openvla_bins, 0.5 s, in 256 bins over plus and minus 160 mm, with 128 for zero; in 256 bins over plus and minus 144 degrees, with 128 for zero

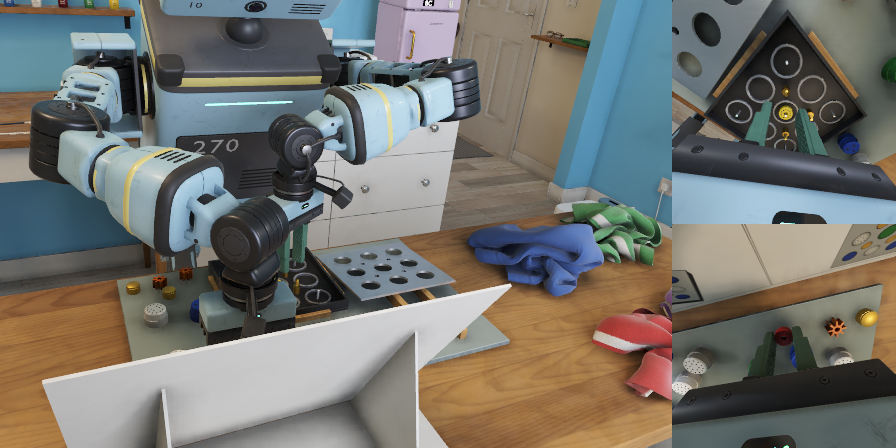R -119 195 749, -10 89 44, -91 10 -41, 23. L -76 60 955, -7 90 44, -55 33 -77, 33. Base. Camera 557, 8 -89 -44

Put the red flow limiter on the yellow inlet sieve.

135 73 185 128 128 128 28 221 141 112 127 139 134 88 128 128 128
